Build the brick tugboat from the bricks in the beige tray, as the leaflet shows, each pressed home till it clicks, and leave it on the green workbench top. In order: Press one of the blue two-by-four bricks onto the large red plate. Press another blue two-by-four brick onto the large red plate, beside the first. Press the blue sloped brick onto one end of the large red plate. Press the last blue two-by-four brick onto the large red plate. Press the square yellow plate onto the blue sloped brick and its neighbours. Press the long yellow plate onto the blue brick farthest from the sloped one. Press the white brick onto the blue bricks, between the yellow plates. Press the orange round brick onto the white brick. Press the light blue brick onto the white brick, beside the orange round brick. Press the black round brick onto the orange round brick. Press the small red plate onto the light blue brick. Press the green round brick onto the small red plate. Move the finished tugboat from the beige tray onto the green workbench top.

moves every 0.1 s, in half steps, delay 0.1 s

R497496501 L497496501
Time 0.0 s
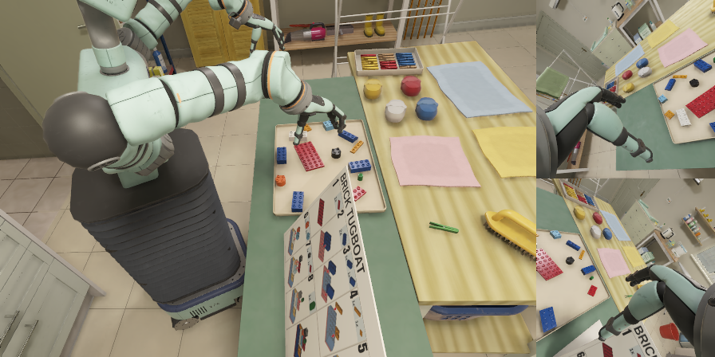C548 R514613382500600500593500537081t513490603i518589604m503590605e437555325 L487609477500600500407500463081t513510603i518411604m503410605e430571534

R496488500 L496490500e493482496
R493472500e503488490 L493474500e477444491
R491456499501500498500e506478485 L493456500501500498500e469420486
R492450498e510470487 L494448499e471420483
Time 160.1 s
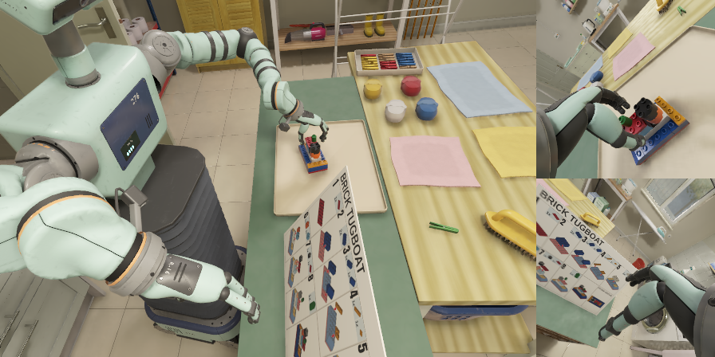C548 R471600288499600500598501478081t513490603i518589604m503590605e376547281 L517668438500600500402500481048t513492605i520431605m505431605e467614504

L497522501t500500499i500501500m500501500
L497516501t499500500
L499508502t500503500m500498500
hold
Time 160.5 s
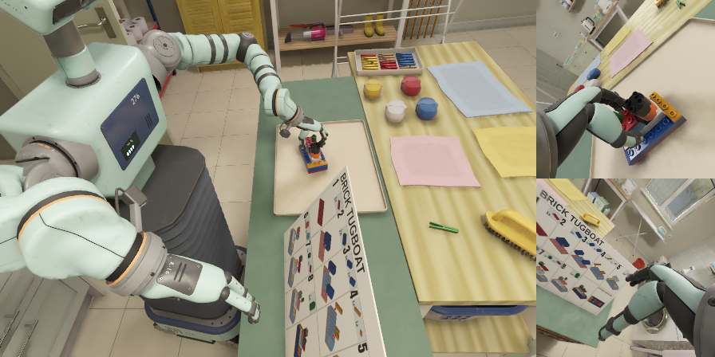C548 R471600288499600500598501478081t513490603i518589604m503590605e376547281 L516673438500600500402500481045t513490604i520432605m505432605e467617503

hold
Lt500498500i500502500m500502500
Lt500494500i500505500m500505500
hold
Li500505500m500505500
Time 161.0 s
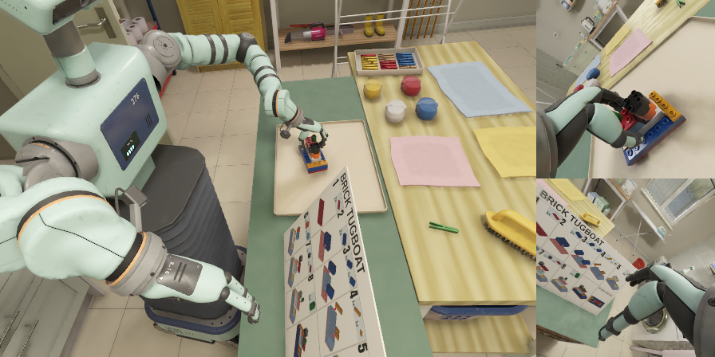C548 R471600288499600500598501478081t513490603i518589604m503590605e376547281 L517673438500600500402500481039t513487604i520435605m505434605e467617503

Lt500496500i500505500m500505500
Li500505500m500505500
Lt500497500i500505500m500505500
Lt500497500i500505500m500505500
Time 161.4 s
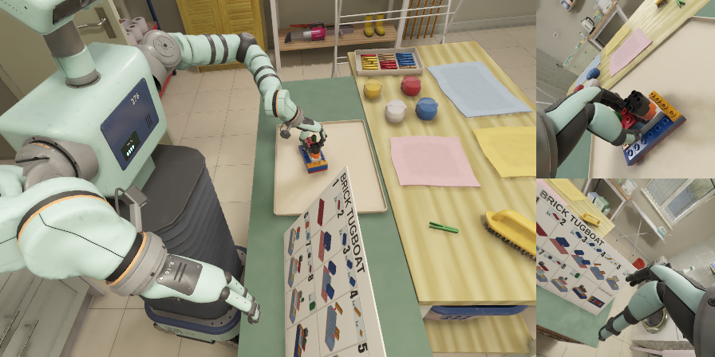C548 R471600288499600500598501478081t513490603i518589604m503590605e376547281 L517673438500600500402500481030t513483604i520441605m505440605e467617503

Lt500495499i500502499m500502499
Lt501487497i499505498m500505498
Lt502479494i499509497m500508496
L498486499m500509497
L497470501t501479495i499511498m500510497
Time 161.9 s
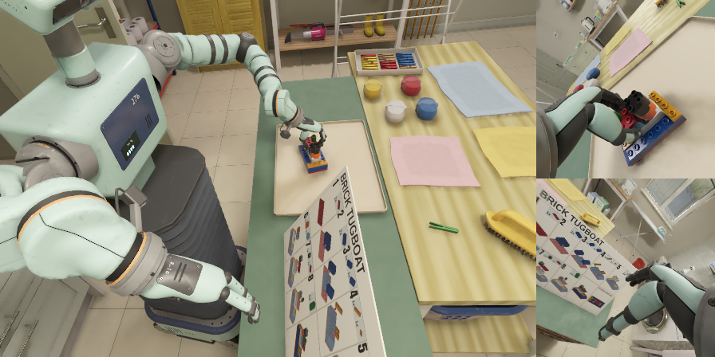C548 R471600288499600500598501478081t513490603i518589604m503590605e376547281 L517673438500600500402500481026t513481604i520442605m505442605e467616503

L498462515
L499462532t501480494
L501474557i499511497e477456540
L500490579
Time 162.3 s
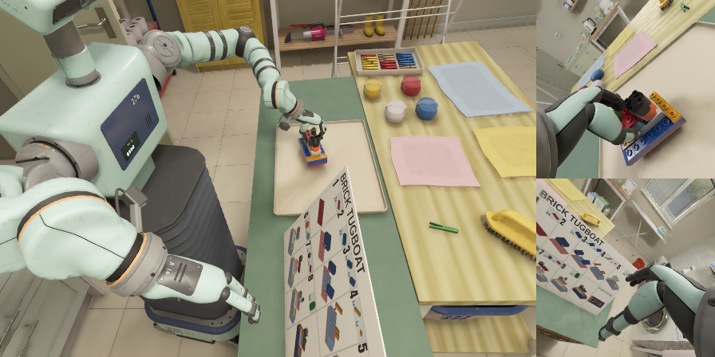C548 R471600288499600500598501478081t513490603i518589604m503590605e376547281 L517665443500600500402500481026t513481604i520442605m506442605e464609509

L500498591500498500500
L500498593
L502498594500498500500
L502498594
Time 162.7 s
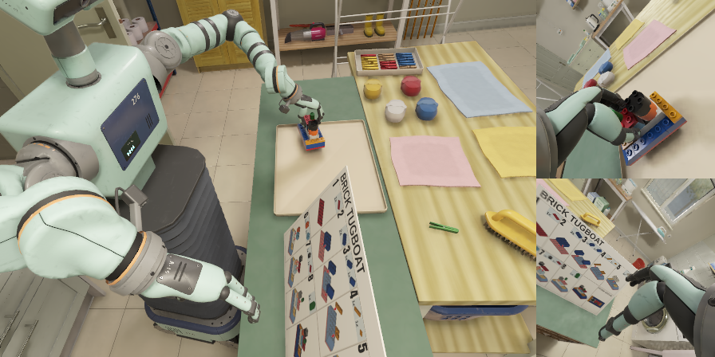C548 R471600289499600500598501478081t513490603i518589604m503590605e376547281 L517666463500600500402500480026t513481604i520442605m506442605e453599520

L499498595500498500500
L499498595
L500498593
L502498594500498500500
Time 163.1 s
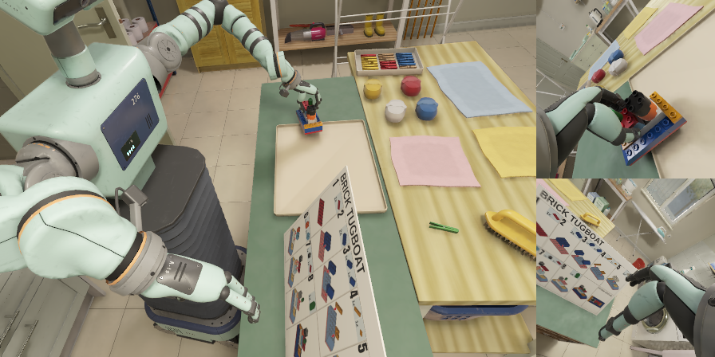C548 R471600288499600500598501478081t513490603i518589604m503590605e376547281 L518666484500600500402500479026t513481604i520442605m506442605e443588524

L502498592t503480494m499510496
L501498589501498498500
L500506579
L500514563502498501500
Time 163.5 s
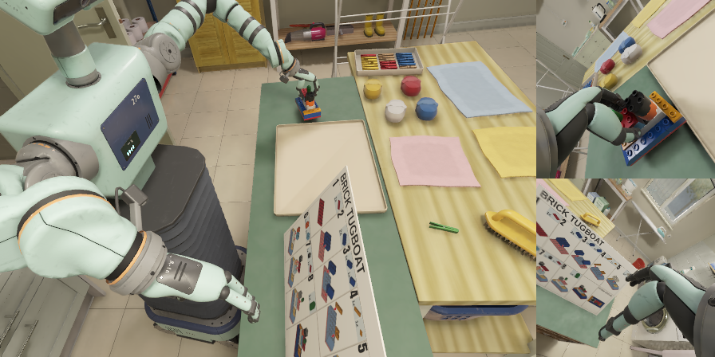C548 R471600289499600500598501478081t513490603i518589604m503590605e376547281 L518667504500600500402500478026t514481604i520442605m506442605e438581525

L500522539
L498528515
L498522503
L498512499
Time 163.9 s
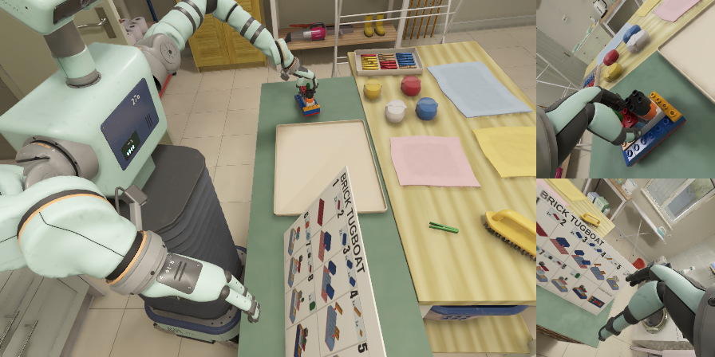C548 R471600289499600500598501478081t513490603i518589604m503590605e376547281 L518672512500600500403500478026t514481604i520442605m505442605e439585526

L498504499
hold
hold
hold
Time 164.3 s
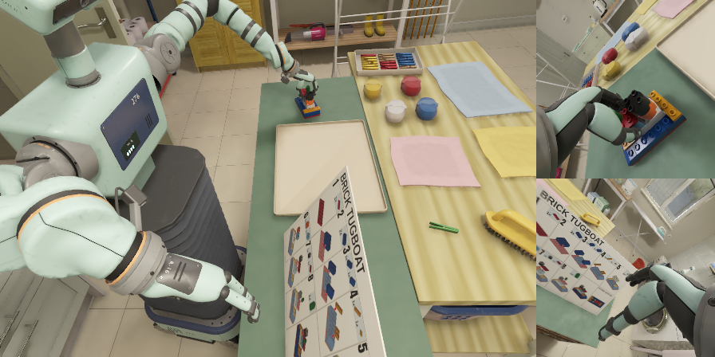C548 R471600289499600500598501478081t513490603i518589604m503590605e376547281 L518674512500600500403500478026t514481604i520442605m506442605e439586526

Lt501487497i499506498m500506498
L497496501t500498500i500501500m500501500
L497494501t500501500i500499500m500499500
L498492499t500501500i500499500m500499500
L498486499t500501500i500498500m500498500
L498478499t500502500i500497500m500497500
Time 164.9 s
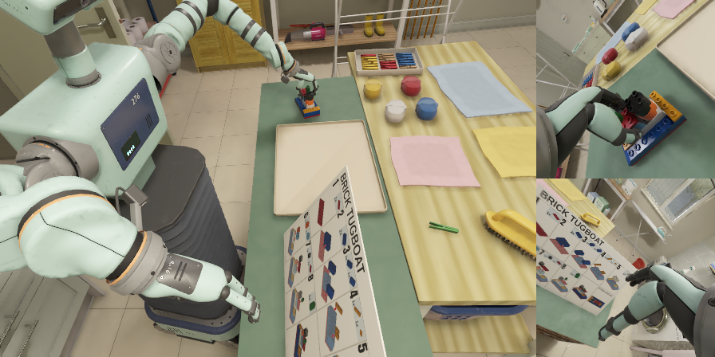C548 R471600289499600500598501478081t513490603i518589604m503590605e376547281 L518673512500600500403500478031t514483604i520440605m506440605e439585526

L498466499t500507500i500492500m500493500
L498456499t500512500i500488500m500488500
L497442501t499515500i500484500m500484500
L496430500t499517500i500484500m500482500
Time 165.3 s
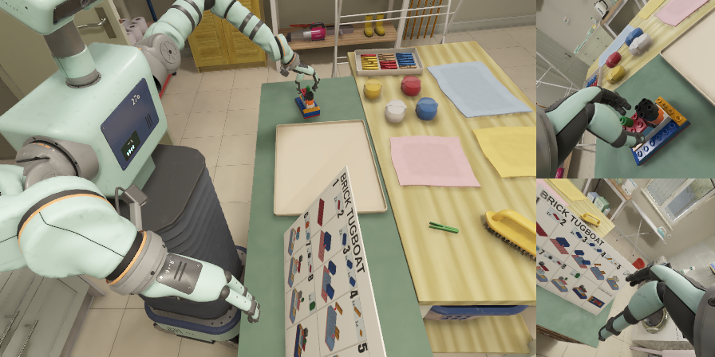C548 R471600289499600500598501478081t513490603i518589604m503590605e376547281 L518663512500600500403500477054t513494605i520428606m506428605e437578525

L485418494t500516499i500483499m500482500
L473416486
L455432478
L441454470
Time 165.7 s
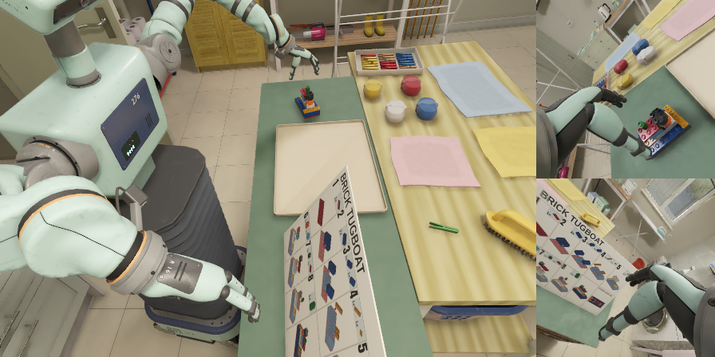C548 R471600289499600500598501478081t513490603i518589604m503590605e376547281 L513647509500600501403500477081t513509604i520411604m506411605e430563522

L439472469e465452484
L448482474t500501500e469468489
L469492486497500501500
hold
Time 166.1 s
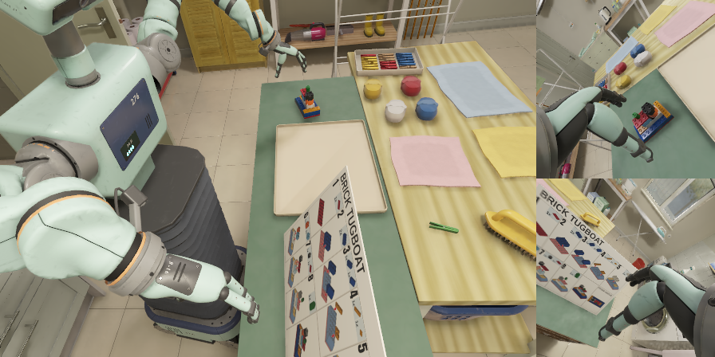C548 R471600288499600500598501478081t513490603i518589604m503590605e376547281 L503643504500600500403500477081t513511603i520411604m506410605e424555519

hold
hold
hold
hold
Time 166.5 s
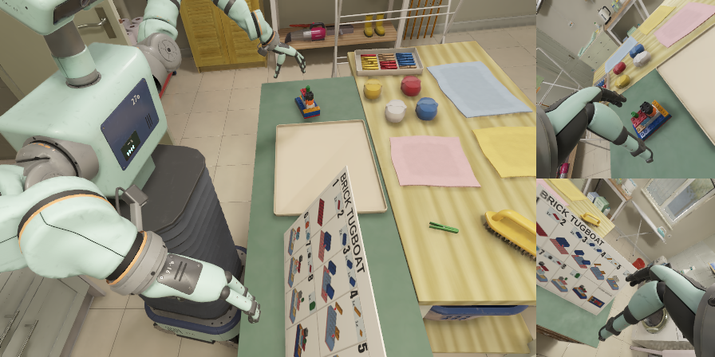C548 R472600289499600500598501478081t513490603i518589604m503590605e376547281 L503643504500600500403500477081t513511603i520411604m506410605e424555519

hold
hold
hold
hold
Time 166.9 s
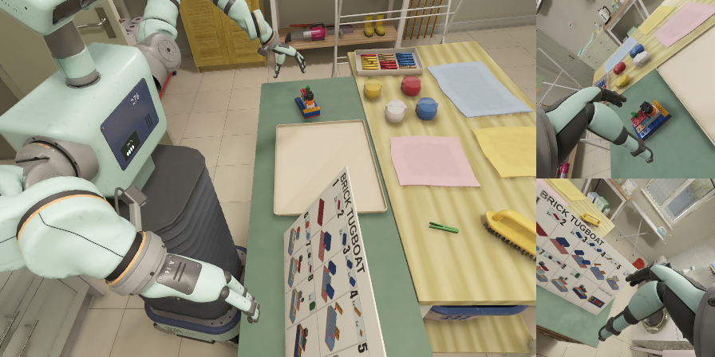C548 R471600288499600500598501478081t513490603i518589604m503590605e376547281 L503643504500600500403500477081t513511603i520411604m506410605e424555519

hold
hold
hold
hold
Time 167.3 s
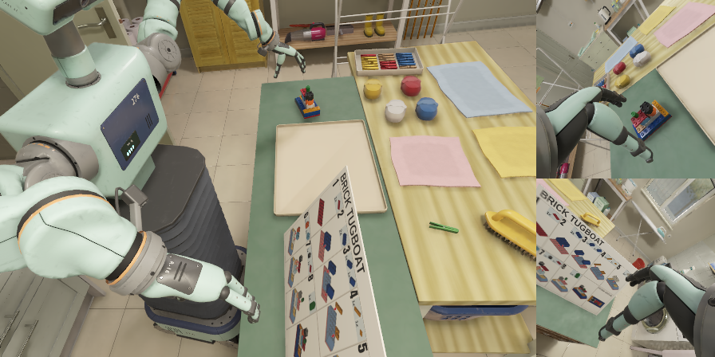C548 R471600289499600500598501478081t513490603i518589604m503590605e376547281 L503643504500600500403500477081t513511603i520411604m506410605e424555519

done
